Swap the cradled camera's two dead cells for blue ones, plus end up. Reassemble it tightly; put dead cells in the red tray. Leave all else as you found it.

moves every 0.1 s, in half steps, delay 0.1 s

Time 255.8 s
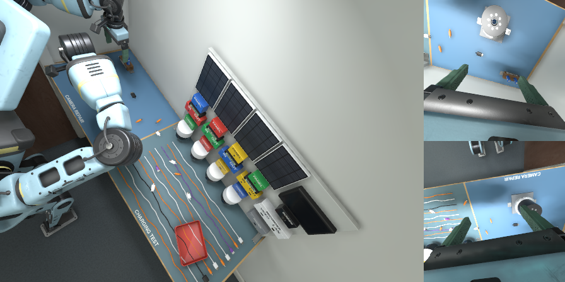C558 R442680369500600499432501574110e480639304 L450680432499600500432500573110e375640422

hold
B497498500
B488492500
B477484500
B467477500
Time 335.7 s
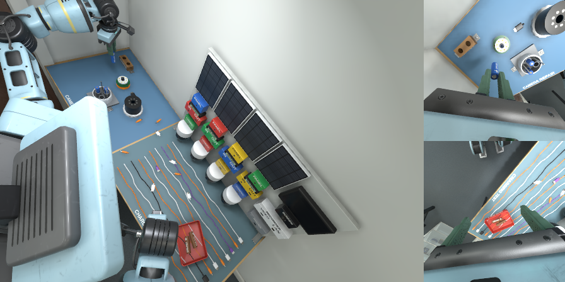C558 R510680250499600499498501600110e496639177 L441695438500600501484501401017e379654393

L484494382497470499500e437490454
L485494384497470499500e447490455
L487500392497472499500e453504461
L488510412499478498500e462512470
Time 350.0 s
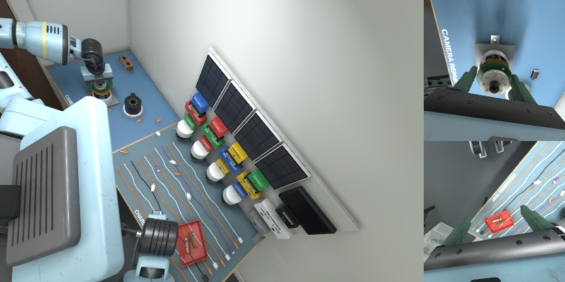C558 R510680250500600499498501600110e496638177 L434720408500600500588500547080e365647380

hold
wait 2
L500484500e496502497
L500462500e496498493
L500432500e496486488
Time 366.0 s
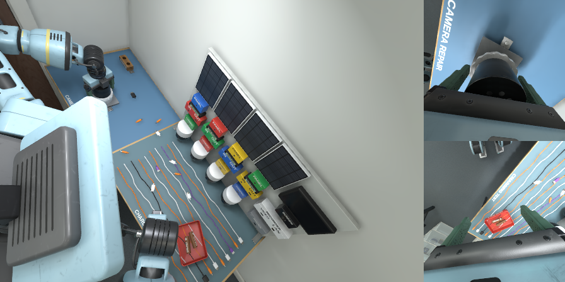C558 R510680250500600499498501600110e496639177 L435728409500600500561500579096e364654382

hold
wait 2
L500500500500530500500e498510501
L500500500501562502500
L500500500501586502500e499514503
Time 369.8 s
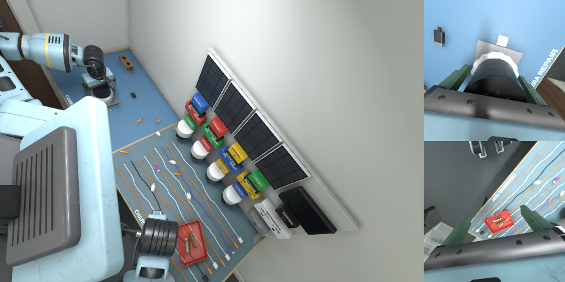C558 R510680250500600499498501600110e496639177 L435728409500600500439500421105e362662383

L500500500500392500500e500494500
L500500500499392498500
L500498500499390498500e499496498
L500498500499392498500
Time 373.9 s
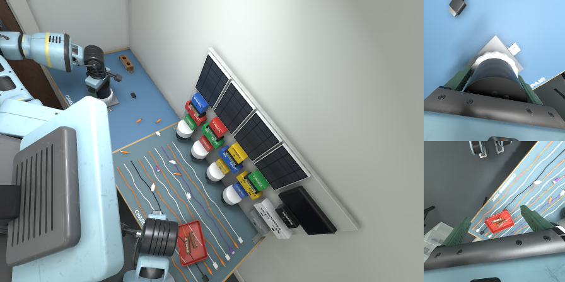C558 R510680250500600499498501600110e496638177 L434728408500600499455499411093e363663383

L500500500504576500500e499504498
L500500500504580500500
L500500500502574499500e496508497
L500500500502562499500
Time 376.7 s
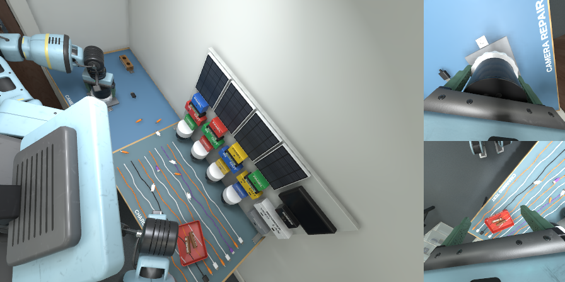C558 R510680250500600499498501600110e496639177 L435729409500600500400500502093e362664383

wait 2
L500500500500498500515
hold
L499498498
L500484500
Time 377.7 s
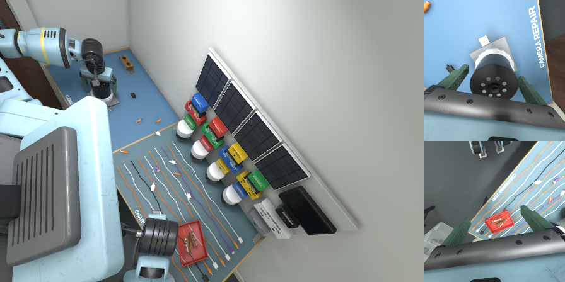C558 R510680250500600499498501600110e496638177 L435715409500600500400500501108e362661382

L512394489
L534414471
L557438454
L565464448
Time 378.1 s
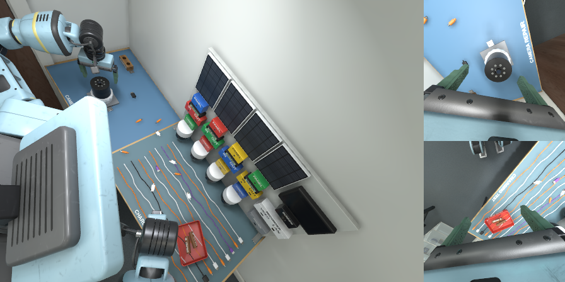C558 R510680250500600499498501600110e496638177 L441696403500600501400500501108e368655386

L562482450
L544492463499500498500
L527494479
L512498489
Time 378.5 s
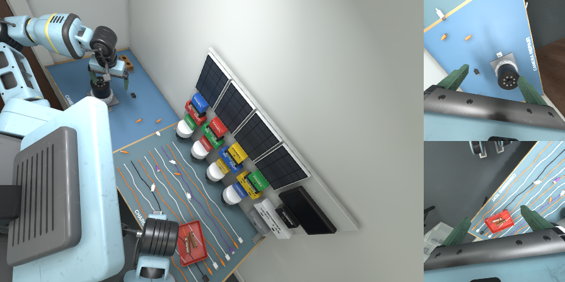C558 R510680250500600499498501600110e496638177 L451693395500600501400500501108e376653391

hold
L500500500
hold
hold
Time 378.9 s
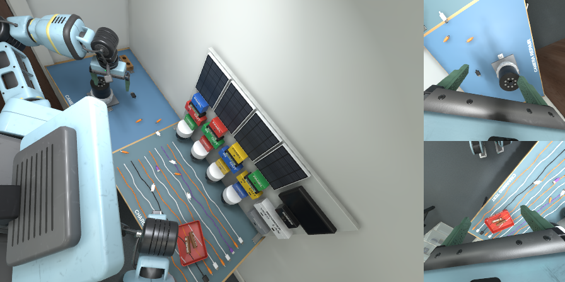C558 R510680250500600499498501600110e496638177 L452693394500600500400500501108e376653392

hold
hold
hold
hold
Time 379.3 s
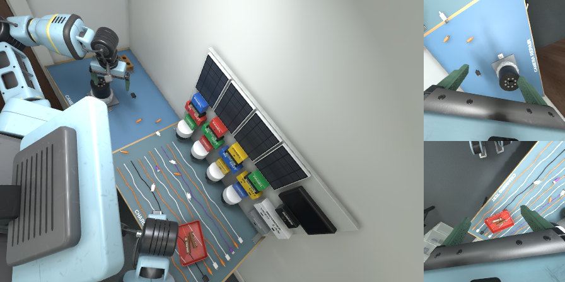C558 R510680250500600499498501600110e496639177 L452693394500600500400500501108e376653391

hold
hold
hold
hold
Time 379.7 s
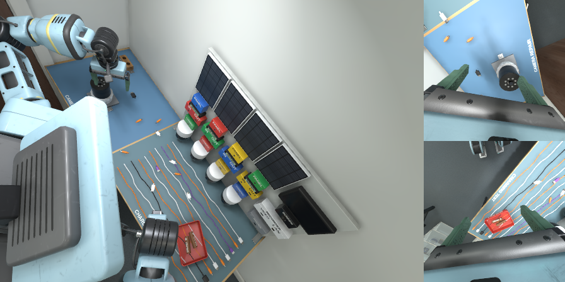C558 R510680250500600499498501600110e496639177 L452693394500600500400500501108e376653391

done
